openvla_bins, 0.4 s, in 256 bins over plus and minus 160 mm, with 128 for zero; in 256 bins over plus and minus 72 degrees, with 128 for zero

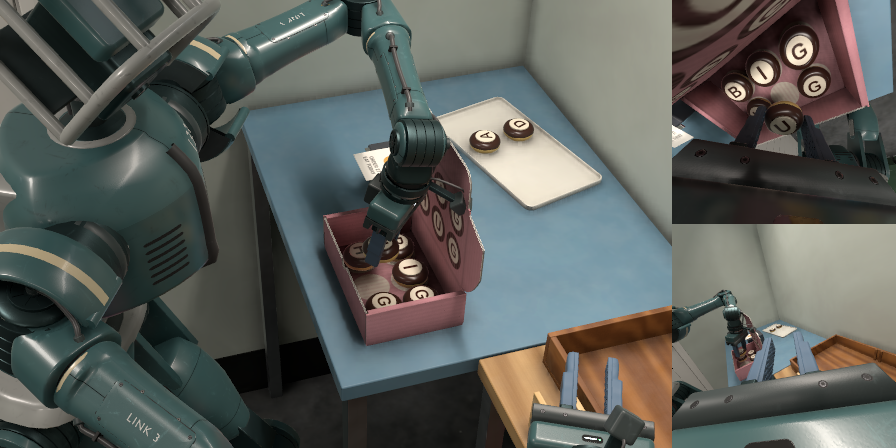R 257 147 986, 22 -63 74, 98 13 -18, 28. L 69 32 1450, -19 67 72, -49 57 -66, 50. Base. Camera 1877, -1 -76 -65

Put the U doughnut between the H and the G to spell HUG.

128 128 128 128 128 128 64 125 143 143 128 131 130 115 128 128 128
